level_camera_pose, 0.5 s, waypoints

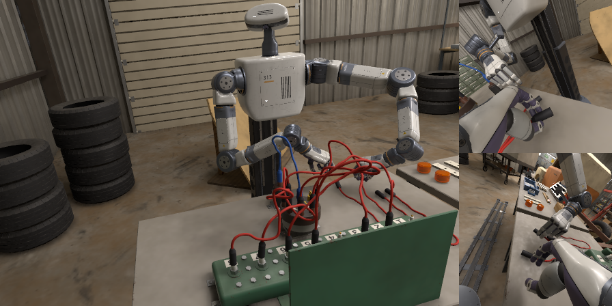R 331 590 1175, 9 98 19, 98 -5 -19, 32, tips 15 23 124, 24 71 126, 6 70 125, -10 40 66, -22 39 60. L 501 621 1149, -15 95 28, 90 25 -35, 13, tips 15 -33 124, 24 -61 125, 6 -61 125, -10 -42 56, -22 -42 51. Base. Camera 674, -3 37 93, 100 9 0
R583647544509598519598495481032t500500500i500500500m500500500r500500500l500500500 L625655537485595528590525465013t500500500i500500500m500500500r500500500l500500500 B500500500

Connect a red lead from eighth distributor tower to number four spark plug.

R601653538509598519598494481032l501500500 L632655534477591534584536458001t501483494i498508498m500507497r500499499
